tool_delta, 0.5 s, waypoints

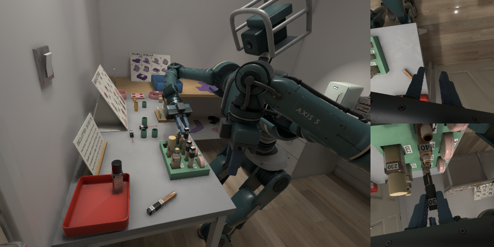R 40 362 685, 39 53 -75, 89 0 46, 17. L 140 271 361, 0 100 0, -5 0 -100, 28. Base. Camera 1305, 5 43 90, 99 -11 0

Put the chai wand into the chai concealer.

R510500507500500500495 L500500500500500500500 B500500500
